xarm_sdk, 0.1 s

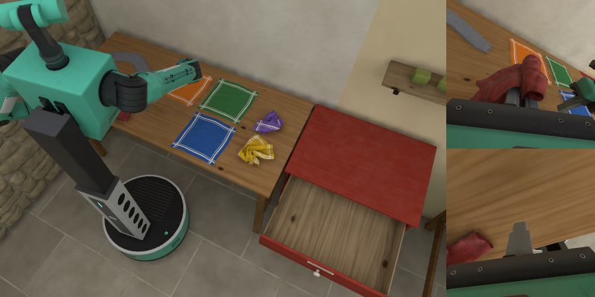R 415 17 910, -1 0 -100, -31 -95 0, 0. L 441 236 988, 83 -48 -29, -33 -84 43, 5. Base. Camera -537 -849 2385, 48 20 -85, 34 -94 -4
right.set_servo_cartesian([415.0, 17.2, 910.3, 179.9, 0.4, -17.8])
right.set_gripper_position(0)
left.set_servo_cartesian([440.7, 236.0, 987.9, 124.3, -58.7, 29.9])
left.set_gripper_position(37)
base.move(0.0, 0.0, 0.0)

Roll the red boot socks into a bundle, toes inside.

right.set_servo_cartesian([411.9, 25.3, 906.5, 182.4, 0.4, -17.8])
right.set_gripper_position(3)
left.set_servo_cartesian([440.6, 236.2, 988.0, 124.4, -58.8, 29.9])
left.set_gripper_position(0)
